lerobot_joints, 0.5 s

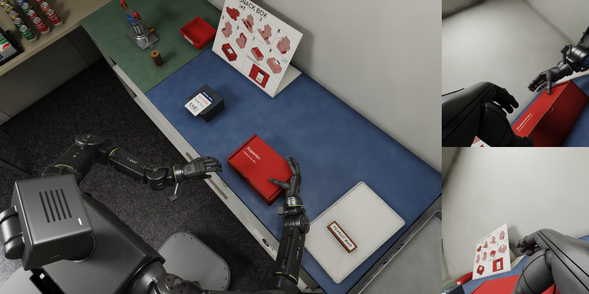R joints 27 44 -48 73 12 34 105, 587 -190 964, 26 95 -15, 90 -19 38, 81, tips 1 -12 101, 18 89 104, 4 89 106, -10 90 102, -23 79 90. L joints 36 42 -79 128 -27 -45 73, 432 -12 984, 52 -39 -76, -60 47 -65, 48, tips 13 -10 105, 17 -71 105, 3 -71 105, -11 -70 102, -23 -71 92. Torso joints 800. Base. Camera 223 -360 1979, 27 35 -90, 61 -78 -12
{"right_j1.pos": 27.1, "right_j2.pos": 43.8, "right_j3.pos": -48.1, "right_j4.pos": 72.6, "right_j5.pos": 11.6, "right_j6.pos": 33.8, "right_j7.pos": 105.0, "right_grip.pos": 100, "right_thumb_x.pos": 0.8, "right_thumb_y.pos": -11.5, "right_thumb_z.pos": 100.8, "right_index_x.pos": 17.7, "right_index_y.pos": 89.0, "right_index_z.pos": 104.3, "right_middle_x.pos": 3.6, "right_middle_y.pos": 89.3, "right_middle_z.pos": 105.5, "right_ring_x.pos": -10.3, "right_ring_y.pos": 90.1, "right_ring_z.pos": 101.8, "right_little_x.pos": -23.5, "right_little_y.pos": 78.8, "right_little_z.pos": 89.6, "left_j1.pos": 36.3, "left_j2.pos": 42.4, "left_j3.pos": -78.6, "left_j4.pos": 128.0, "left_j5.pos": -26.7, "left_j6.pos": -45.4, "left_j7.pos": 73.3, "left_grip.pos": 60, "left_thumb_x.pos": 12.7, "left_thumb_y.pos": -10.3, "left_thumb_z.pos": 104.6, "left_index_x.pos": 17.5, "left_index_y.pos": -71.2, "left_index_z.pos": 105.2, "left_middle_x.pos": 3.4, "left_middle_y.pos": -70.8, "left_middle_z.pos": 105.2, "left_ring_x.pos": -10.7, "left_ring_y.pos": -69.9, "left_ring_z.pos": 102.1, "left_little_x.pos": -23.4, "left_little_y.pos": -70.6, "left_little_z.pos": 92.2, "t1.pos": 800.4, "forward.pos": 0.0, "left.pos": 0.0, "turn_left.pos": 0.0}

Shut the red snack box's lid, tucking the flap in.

{"right_j1.pos": 28.6, "right_j2.pos": 48.7, "right_j3.pos": -48.4, "right_j4.pos": 78.9, "right_j5.pos": 10.7, "right_j6.pos": 23.9, "right_j7.pos": 105.6, "right_grip.pos": 100, "right_thumb_x.pos": 8.8, "right_thumb_y.pos": -11.4, "right_thumb_z.pos": 103.2, "right_index_x.pos": 17.7, "right_index_y.pos": 89.0, "right_index_z.pos": 104.4, "right_middle_x.pos": 3.6, "right_middle_y.pos": 89.4, "right_middle_z.pos": 105.5, "right_ring_x.pos": -10.3, "right_ring_y.pos": 89.8, "right_ring_z.pos": 101.8, "right_little_x.pos": -24.0, "right_little_y.pos": 88.1, "right_little_z.pos": 86.1, "left_j1.pos": 25.3, "left_j2.pos": 56.5, "left_j3.pos": -64.1, "left_j4.pos": 124.0, "left_j5.pos": -48.7, "left_j6.pos": -36.6, "left_j7.pos": 96.6, "left_grip.pos": 57, "left_thumb_x.pos": 12.7, "left_thumb_y.pos": -10.3, "left_thumb_z.pos": 104.5, "left_index_x.pos": 17.4, "left_index_y.pos": -68.9, "left_index_z.pos": 105.2, "left_middle_x.pos": 3.4, "left_middle_y.pos": -69.0, "left_middle_z.pos": 105.3, "left_ring_x.pos": -10.7, "left_ring_y.pos": -69.4, "left_ring_z.pos": 102.1, "left_little_x.pos": -23.4, "left_little_y.pos": -70.4, "left_little_z.pos": 92.2, "t1.pos": 801.0, "forward.pos": 0.0, "left.pos": -0.1, "turn_left.pos": 0.0}
